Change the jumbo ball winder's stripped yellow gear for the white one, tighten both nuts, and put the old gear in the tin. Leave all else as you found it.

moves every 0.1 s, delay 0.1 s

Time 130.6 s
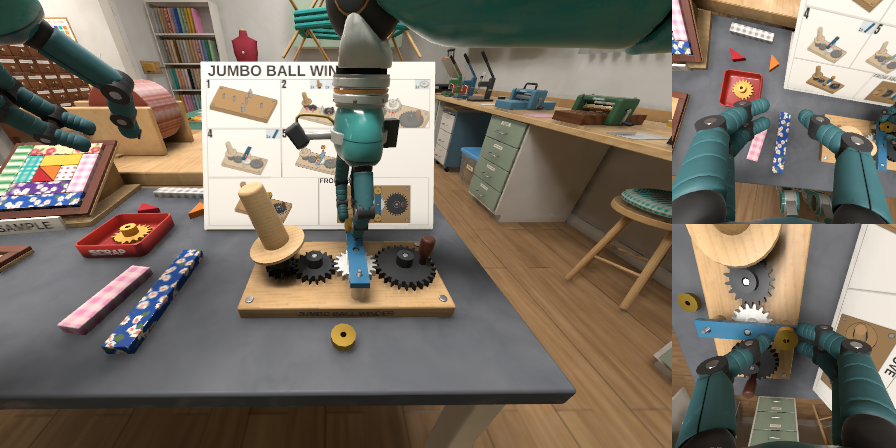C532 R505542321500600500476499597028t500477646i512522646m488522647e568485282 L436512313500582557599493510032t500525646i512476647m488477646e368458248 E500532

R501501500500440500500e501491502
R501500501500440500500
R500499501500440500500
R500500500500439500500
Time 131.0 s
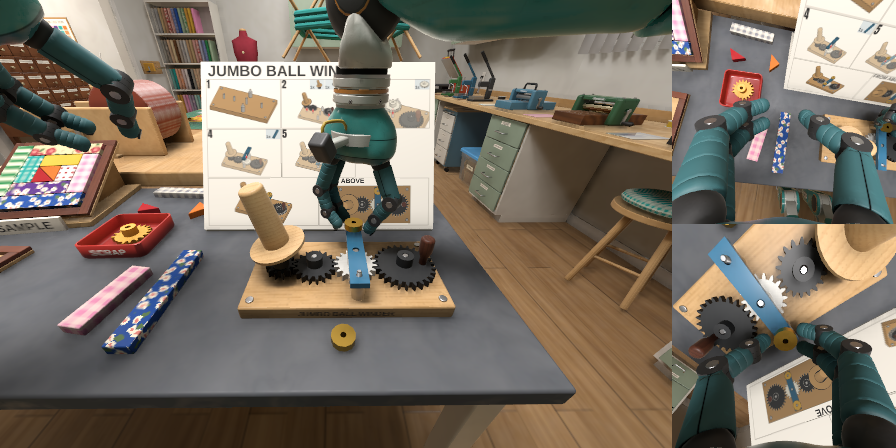C532 R505542321500600500410500544028t500477646i512522646m488522647e569482283 L436512313500582557599493510032t500525646i512476647m488477646e368458247 E500532

R500500501500439500500
R500500501500440500500
R500500501500440500500e500493501
R500500501500440500500
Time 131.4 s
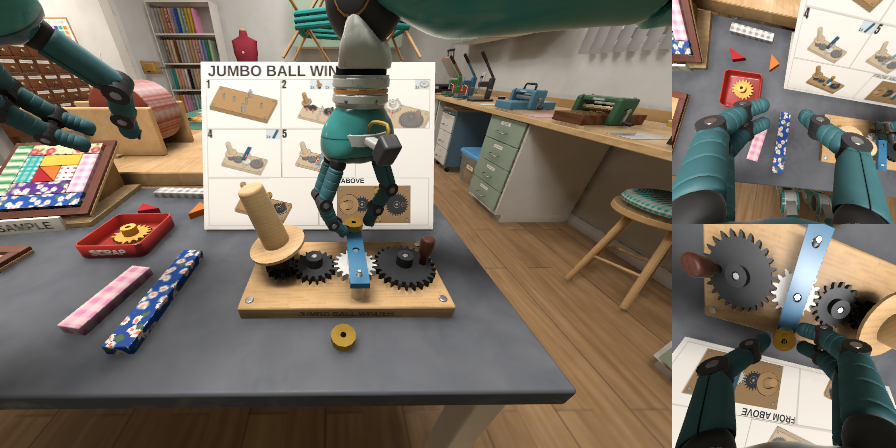C532 R505542321500600500410500457028t500476646i512522646m488522647e568480283 L436512313500582557599493510032t500525646i512476647m488477646e368458248 E500532

R500500501500440500500
R499500500500439500500
R499500500500440500500t500504500i500497500m500495500
R499500500500439500500t500505500i500496500
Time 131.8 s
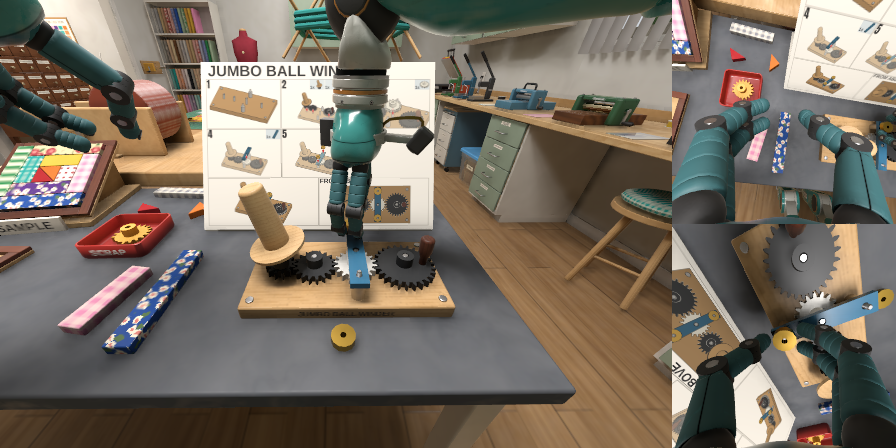C532 R505542322500600501477501403028t500477646i512522646m488522647e568478284 L436512313500582557599493510032t500525646i512476647m488477646e368458247 E500532

R499500499500444500500t500505500i500496500m500494500e499494501
R500500499500465500500t500501500i500496500m500494500
R500500499500486500500i500496501m500494500
Ri500495500m500499499
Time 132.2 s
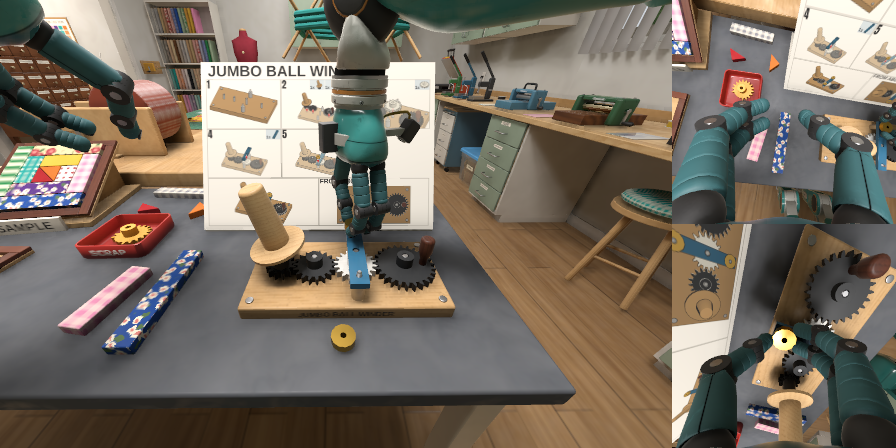C532 R504542322500600501540500408020t500479646i512518647m488515647e568476284 L436512313500582557599493510032t500525646i512476647m488477646e368458247 E500532

Rt500507498i500497499m500496498
R500500501500505500500t500518493i500491495m500489495
R500500501500525500500t500522491i500487494m500486494
R501500500500547500500t500520492
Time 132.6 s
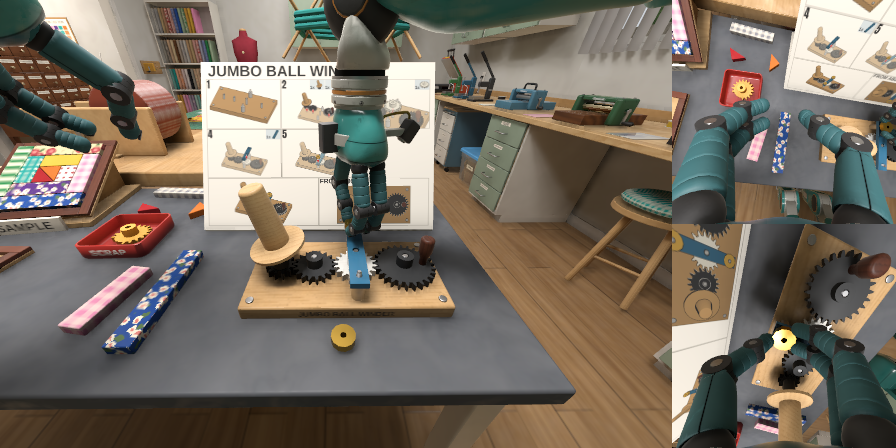C532 R504542322500600500535500406017t500481645i512516646m488514646e568476284 L436512313500582557599493510032t500525646i512476647m488477646e368458247 E500532

R501499499500559500500m500485495
R501499499500561500500t500520491i500485494m500484494e501502500
R501500499500560500500t500522490i500484494m500483493
R501499499500561500500t500525488i500482493m500481492
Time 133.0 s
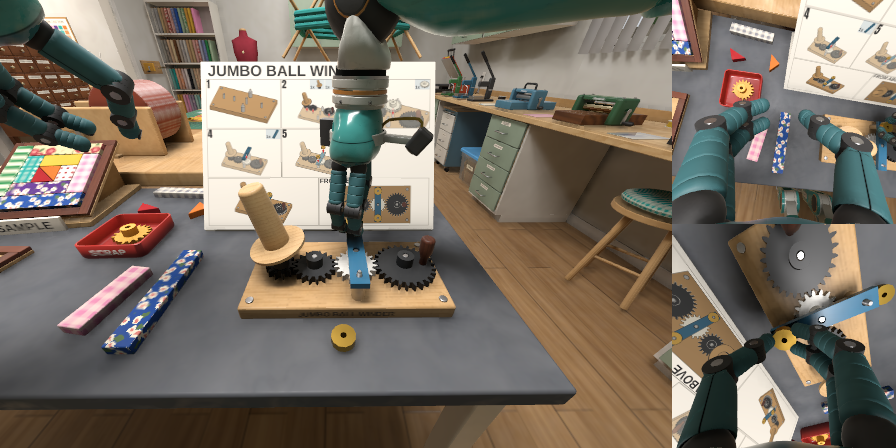C532 R505542322500600501453500412016t500482645i512516646m488514646e568478284 L436512313500582557599493510032t500525646i512476647m488477646e368458247 E500532

R501499498500561500500t500526487i500481492m500480491
R500499498500560500500e500502499
R500499498499560500500
R500499498499561500500
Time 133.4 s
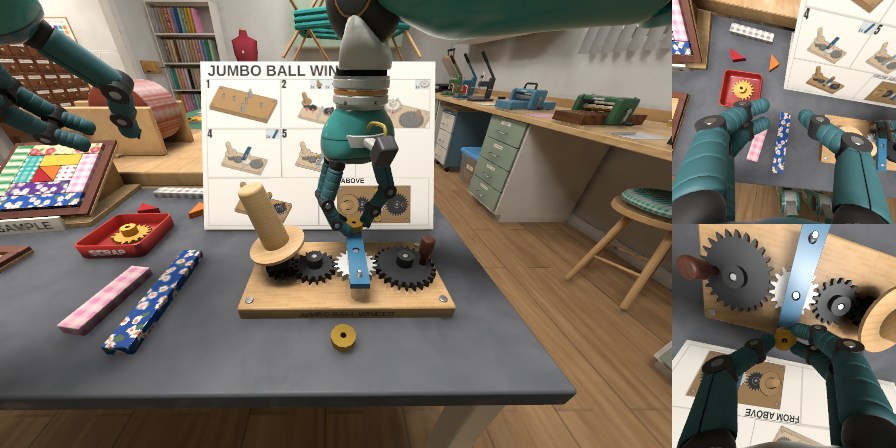C532 R505542322500600501402500482016t500482645i512516646m488514646e569480283 L436512313500582557599493510032t500525646i512476647m488477646e368458247 E500532

R499499498500561500500
R499499498500559500500e500504500
R499499498500550500500
R499499498499539500500
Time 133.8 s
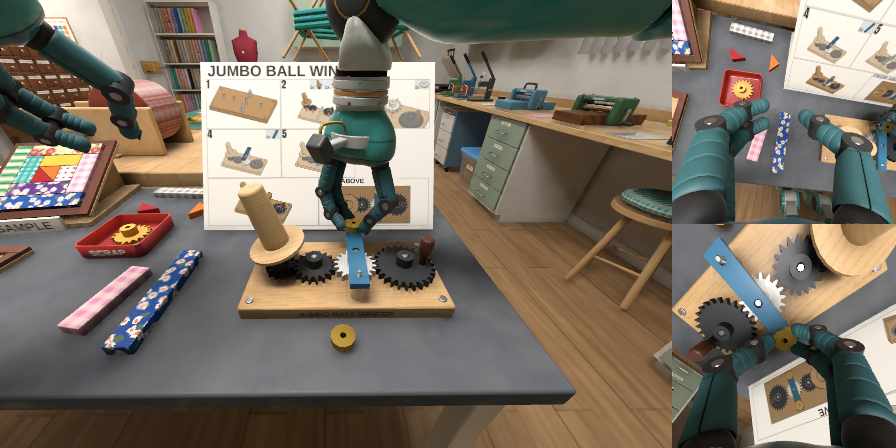C532 R505542321500600501423499563015t500482645i512516646m488514646e568482283 L436512313500582557599494510032t500525646i512476647m488477646e368458247 E500532

R499499498499534500500
R498499499500532500500
R498499499500532500500
R498499499500533500500
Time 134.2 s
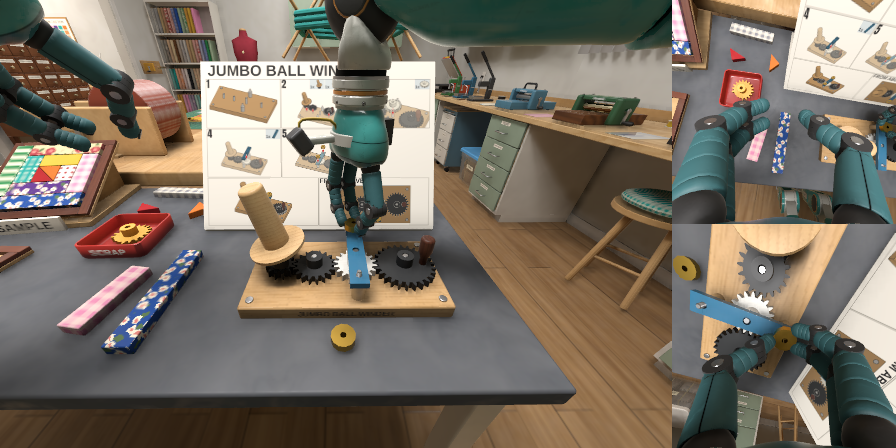C532 R505542321500600501463500593015t500482645i512516646m488514646e568484283 L436512312500582557599494510032t500525646i512476647m488477646e368458247 E500532

R498499499500533500500e499501500
R498499499500532500500
R498499499500532501500
R498499499500533501500
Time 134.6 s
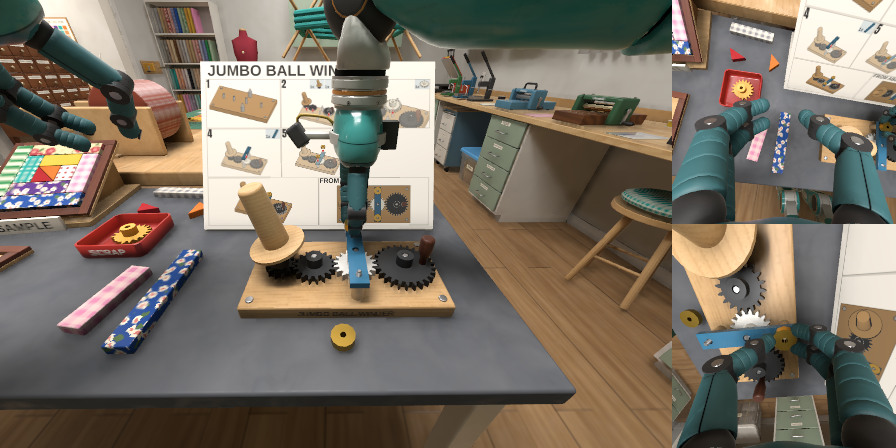C532 R505542321501600501511499599015t500482645i512516646m488514646e568485282 L436512313500582557599494510032t500525646i512476647m488477646e368458247 E500532

R498499499500533500500
R498499500500533500500
R498498500500533500500e498501499
R498498500500531501500
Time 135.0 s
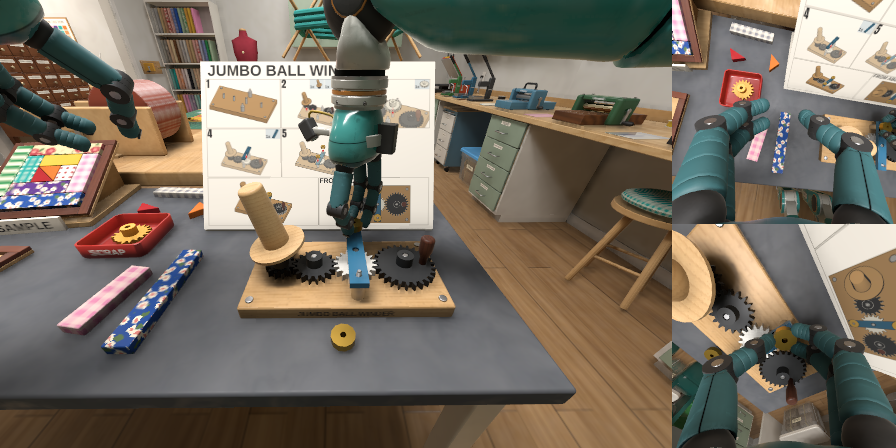C532 R505542321501600501556499583016t500482645i512516646m488514646e567487282 L436512313500582557599494510032t500525646i512476647m488477646e368458247 E500532

R498499500500524501500
R500500500500490500500
hold
hold
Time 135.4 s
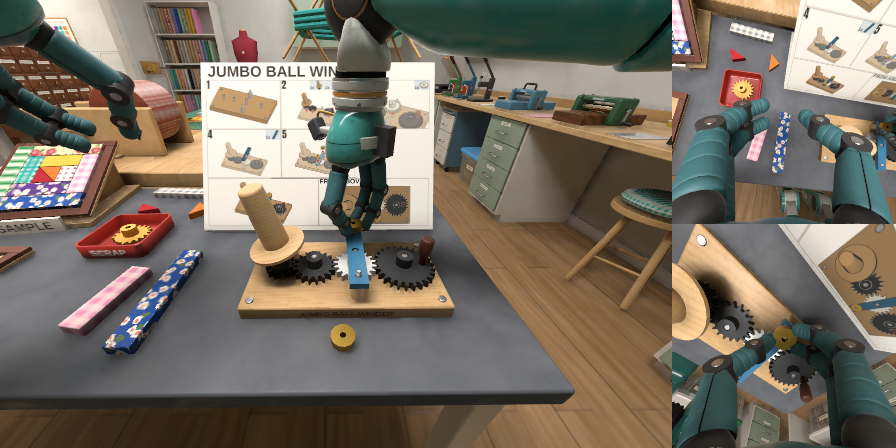C532 R505542321501600501564499577015t500482645i512516646m488513646e567488282 L436512313500582557599494510032t500525646i512476647m488477646e368458247 E500532

Rt500525488i500479491
hold
R499499500t500514495i500488496m500489496
R499497500t500501500i500499500m500499500
R499494500t500499500i500501500m500501500
R499491500t500498500i500502500m500502500
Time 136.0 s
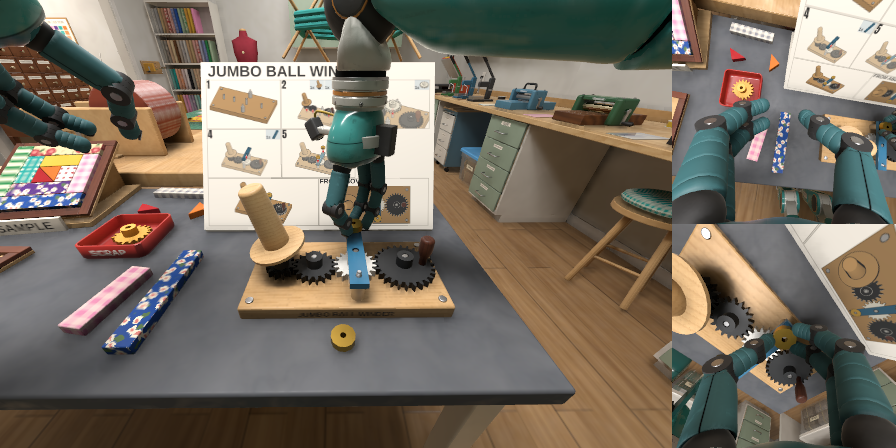C532 R505542321501600501563499578017t500481646i512517647m488514647e567488282 L436512313500582557599494510032t500525646i512476647m488477646e368458247 E500532

R499488498500494500500t500497499i500503499m500503499
R500488493500483500500t500495500i500505500m500508500
R499488485502470500500
R497491475504458501500i500503500
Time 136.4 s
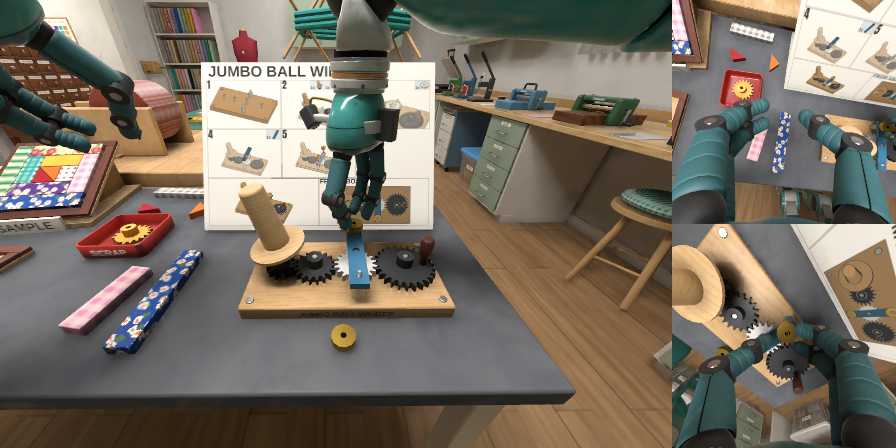C532 R504538320500600501554499584024t500478645i512521646m488518647e568486282 L436512313500582557599493510032t500525646i512476647m488477646e368458247 E500532

R496496467504451501500
R496501464504448500500t500499500e515497498
R496504465503447499500
R495506466502447498500
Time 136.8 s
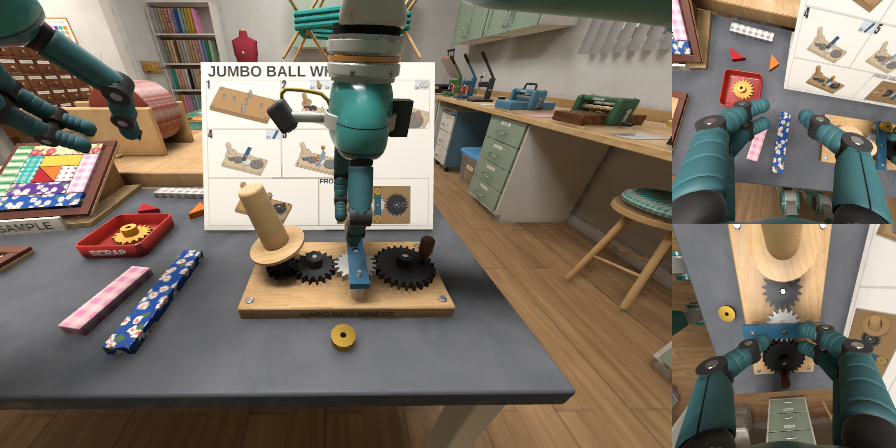C532 R503536307498600507488493599031t500476645i512523646m488523647e574484281 L436512313500582557599493510032t500525646i512476647m488477646e368458247 E500532

R495509467500447497500
R495513468498447496500
R496516471497449496500
R497518477497454496500
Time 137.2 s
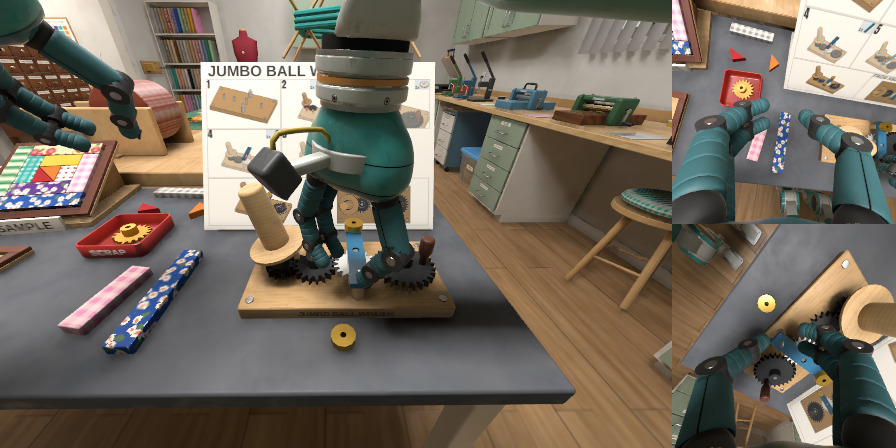C532 R500540293497600505421495561031t500475645i512523646m488523647e575484281 L436512313500582557599493510032t500525646i512476647m488477646e368458248 E500532

R498518485497463498500
R498515492498472499500
R499511496499482499500
R500505499500492500500
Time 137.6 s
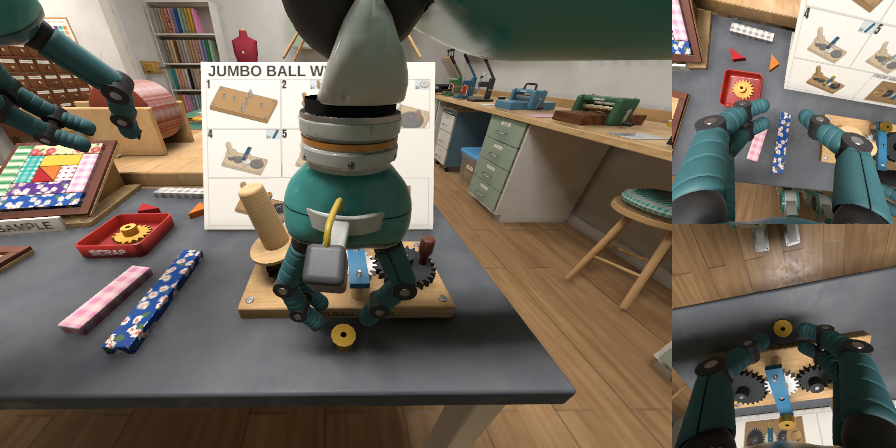C532 R499547286500600500400500509031t500475645i512523646m488523647e573486281 L436512313500582557599494510032t500525646i512476647m488477646e368458247 E500532

hold
R500499500500500500500
hold
R500503501
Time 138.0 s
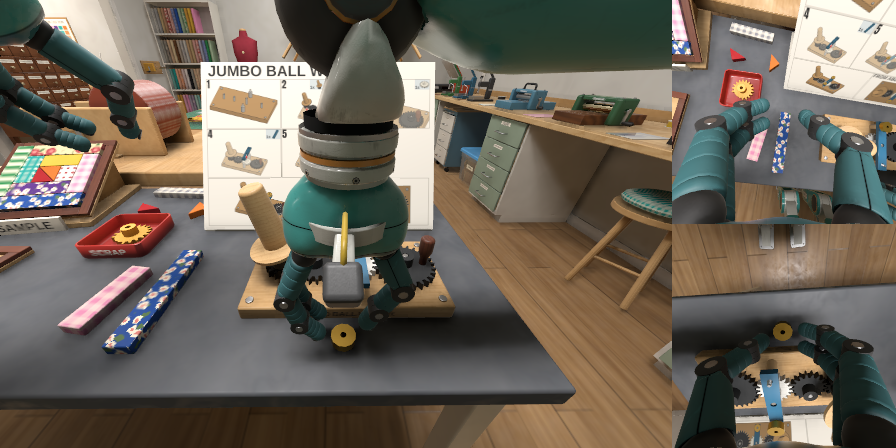C532 R499548286500600500400500502031t500475645i512523646m488523647e573486281 L436512313500582557599493510032t500525646i512476647m488477646e368458247 E500532

R502509502
R502513503
R502514502
R500512501t500505500i500496500m500494500
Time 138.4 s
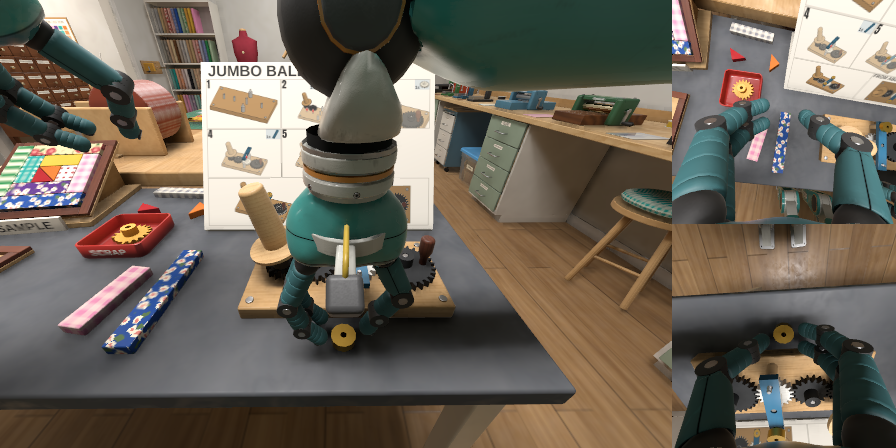C532 R500551286500600500400500502031t500475645i512523646m488523647e573488280 L436512313500582557599493510032t500525646i512476647m488477646e368458247 E500532

R500510500
R500506500t500505500i500496500m500494499
Rt500505500i500496500m500494499
Rt500501500i500496500m500494500
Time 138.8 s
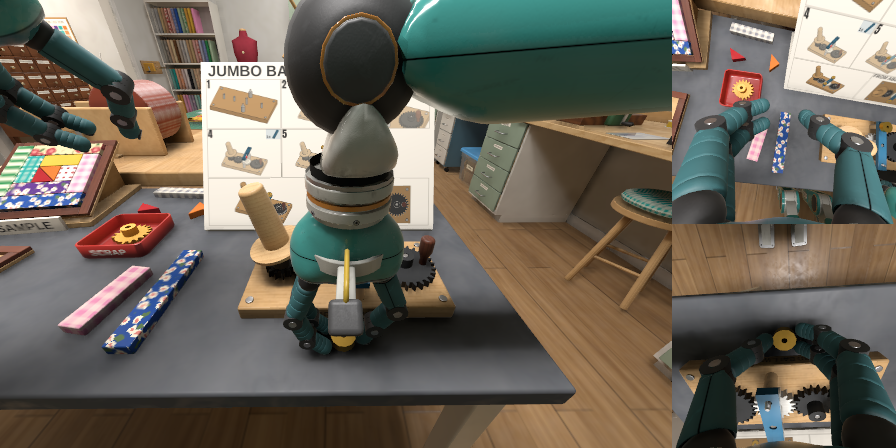C532 R500556286500600500400500502022t500480646i512520646m488518647e573490280 L436512313500582557599493510032t500525646i512476647m488477646e368458247 E500532

Rt500499500i500496500m500499500
Ri500496500m500500499
Ri500495500m500501499
Rt500503499i500499500m500497499
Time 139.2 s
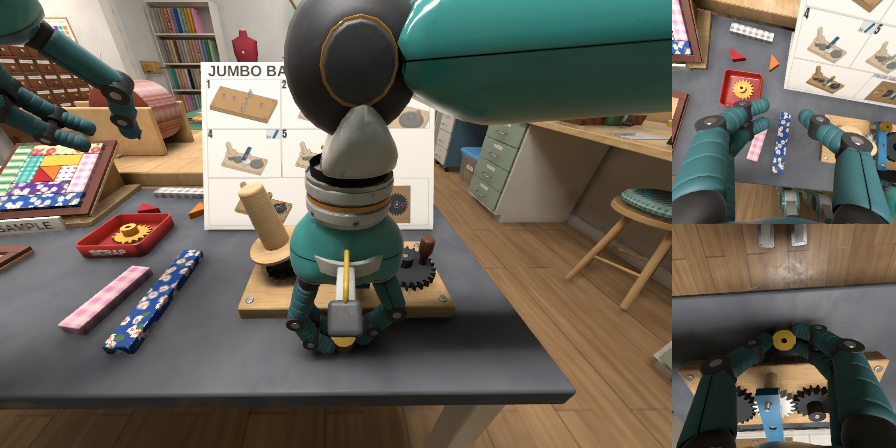C532 R500556286500600500400500502020t500479646i512516647m488517647e573490280 L436512313500582557599493510032t500525646i512476647m488477646e368458247 E500532

Rt500508498i500498499m500494499
hold
R500499500500499500500t500508497i500496498m500494498
R500496499500498500500i500495498m500493498
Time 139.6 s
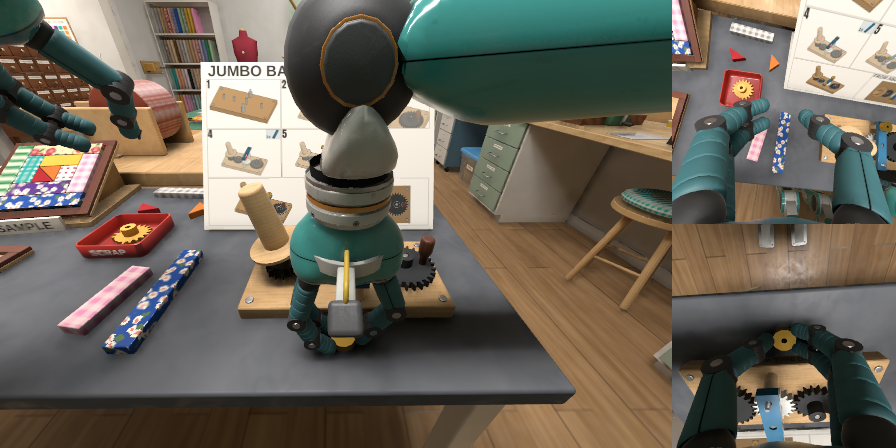C532 R500556286500600500400500502018t500481646i512516647m488516647e573490280 L436512313500582557599493510032t500525646i512476647m488477646e368458247 E500532

R500493496500490500500i500494498
R500492491500475500500t500507498
R501490488500461500500
R503485489500452500500e503479505
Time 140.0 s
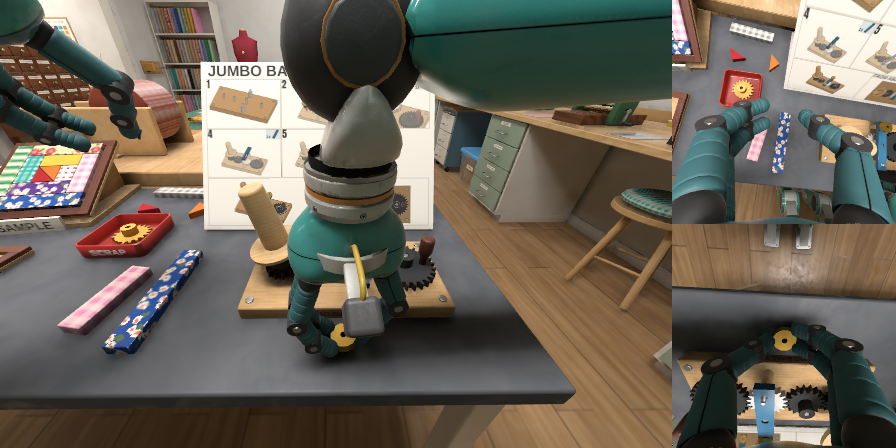C532 R500553284500600500401500484017t500481645i512515646m488516647e573488280 L436512313500582557599493510032t500525646i512476647m488477646e368458247 E500532

R504481493500447500500t500509497i500494498m500492497
R504479500500446500500t500510497i500493498m500491497
R505480505500446500500t500511496i500492497
R505481510500446500500m500490497
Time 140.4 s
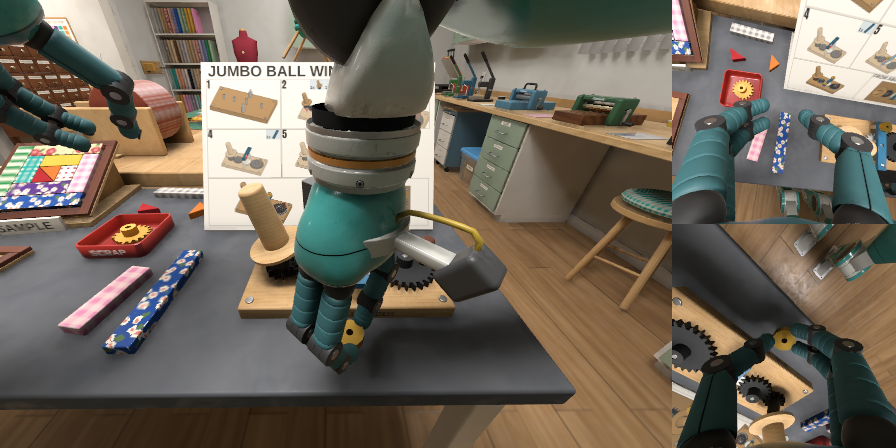C532 R501546282500600501439501421017t500481645i512515646m488515647e575479282 L436512313500582557599493510032t500525646i512476647m488477646e368458247 E500532

R504483514500445500500
R504486517500445500500
R504489520500445500500
R503494521500445500500
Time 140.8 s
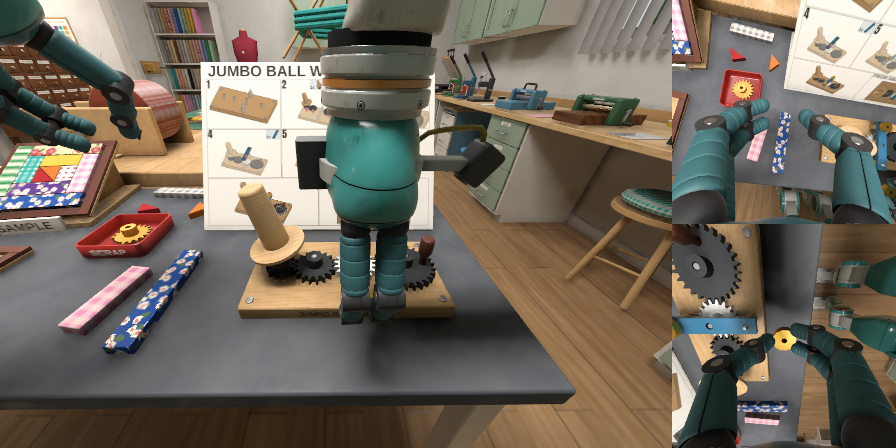C532 R503538287500600501515501401016t500481645i512515646m488515647e577471283 L436512313500582557599493510032t500525646i512476647m488477646e368458247 E500532

R502498521500448500500
R501502519500453500500
R500505514501463500500
R500506508501477500500
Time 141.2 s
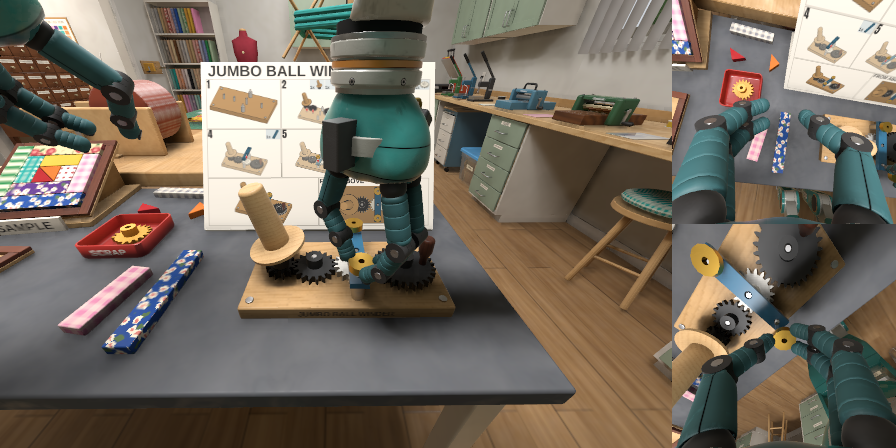C532 R504537296500600500579500438016t500481645i512515646m488515647e576469283 L436512313500582557599494510032t500525646i512476647m488477646e368458247 E500532

R501505504500489500500
R500503501500496500500t500507497i500496498m500493497
R500501500
hold
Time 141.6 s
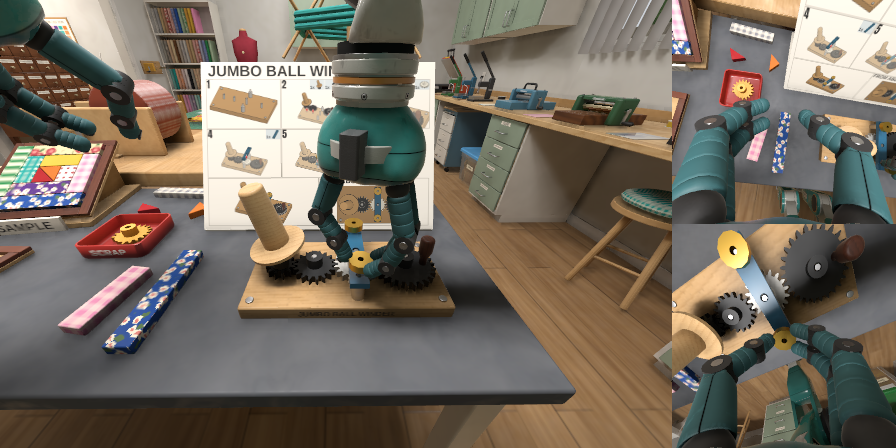C532 R505539298500600500590500457017t500481645i512515646m488515647e576470283 L436512313500582557599493510032t500525646i512476647m488477646e368458247 E500532

Rt500507498
R500500500499498501500
R500502500496492502500
R500504500495491503500
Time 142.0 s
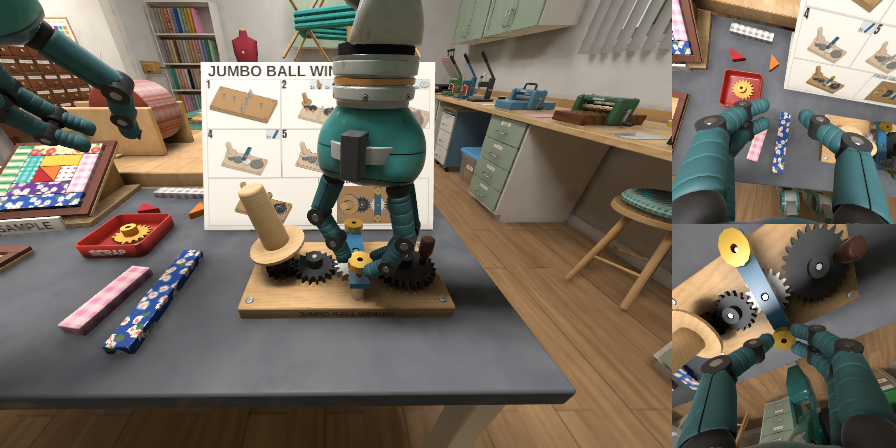C532 R504539298499600499592500460017t500481645i512515646m488515646e576470283 L436512313500582557599493510032t500525646i512476647m488477646e368458247 E500532

R499505500497495502500
R500504500
R500504500
R500504500t500509497m500492497
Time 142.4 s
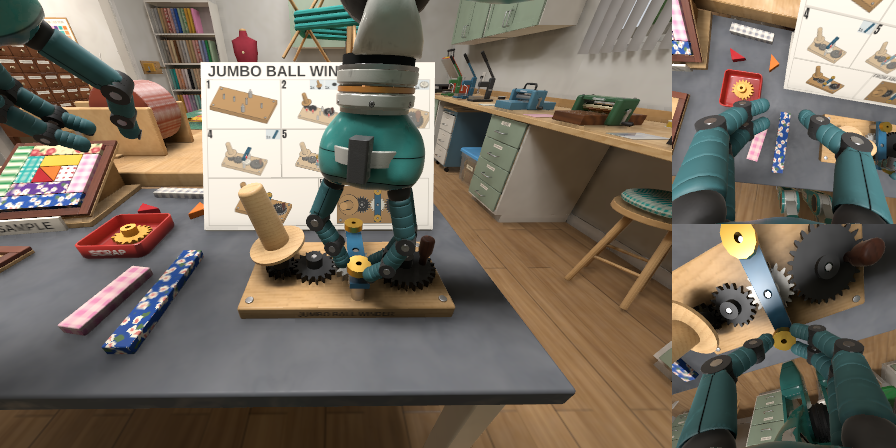C532 R504541298497600495594501467017t500481645i512514645m488515646e577472283 L436512312500582557599493510032t500525646i512476647m488477646e368458247 E500532

R500504500t500510497i500495499
Rt500511496i500494499m500491497
R500500500
Rm500490497
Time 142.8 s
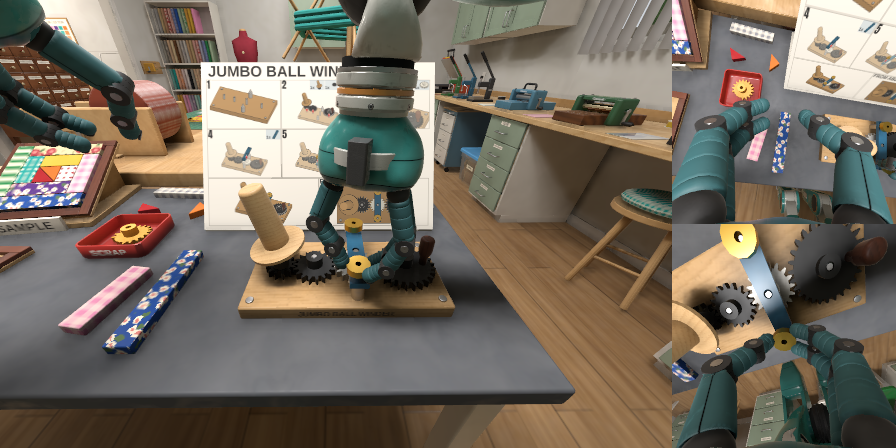C532 R504541298497600495594501467016t500481645i512514646m488515646e577472283 L436512313500582557599494510032t500525646i512476647m488477646e368458248 E500532

hold
hold
hold
hold
R501500500499500501500
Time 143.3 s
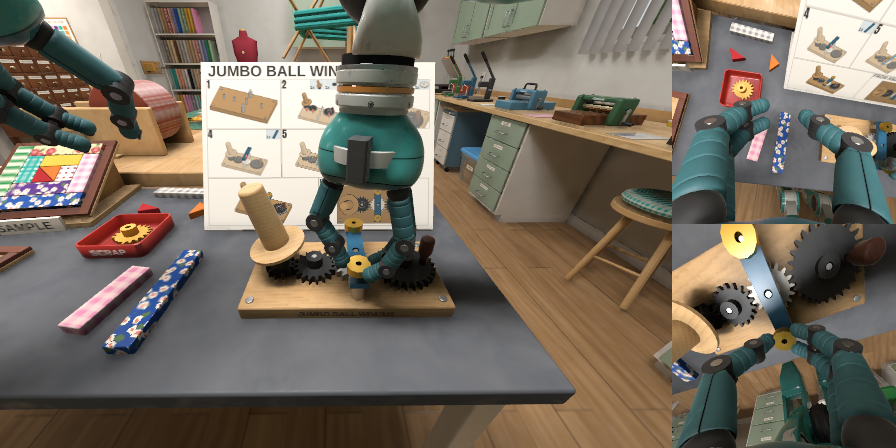C532 R504540298497600495594501466016t500481645i512514646m488515646e577472283 L436512313500582557599493510032t500525646i512476647m488477646e368458248 E500532

R501498501498500501500
R502498502497500503500t500509497i500495498m500491496e506507498
R502498502497501504500t500507498i500496499m500492497e508512496
hold
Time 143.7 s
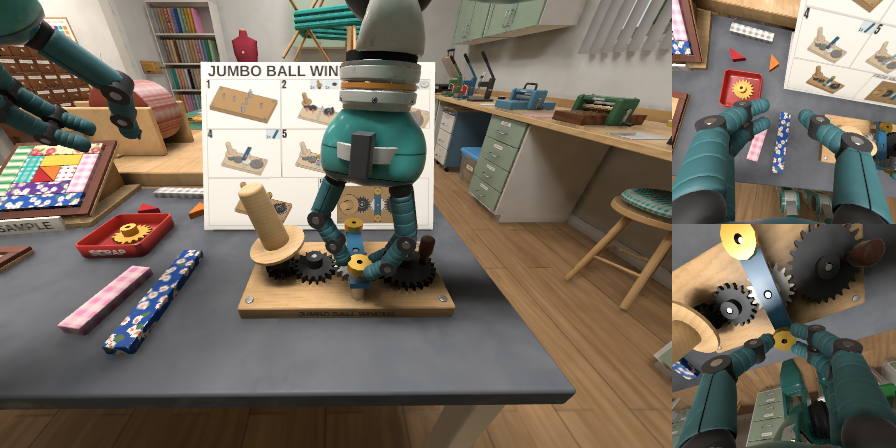C532 R504540298495600493594502466016t500481645i512515646m488515646e578473282 L436512313500582557599493510032t500525646i512476647m488477646e368458247 E500532

R501499501
hold
hold
hold
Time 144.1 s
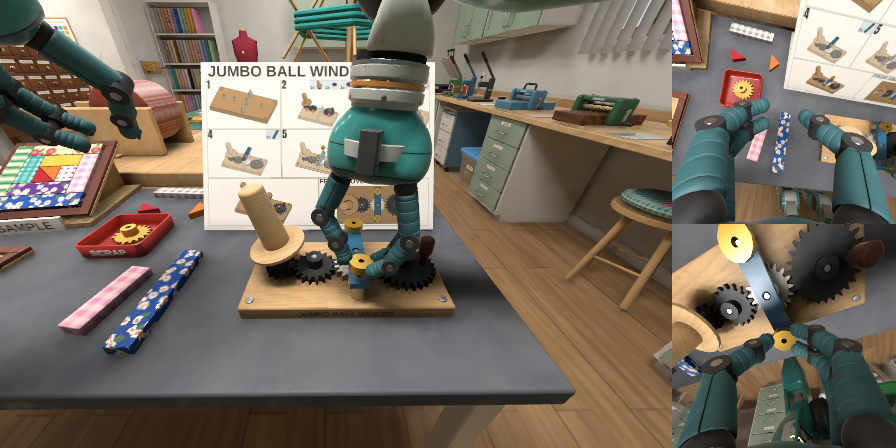C532 R505540299493599491594504466017t500481646i512515646m488515646e579475282 L436512313500582557599493510032t500525646i512476647m488477646e368458247 E500532

hold
R498500499500499500500
R497500498e497494502
hold
hold
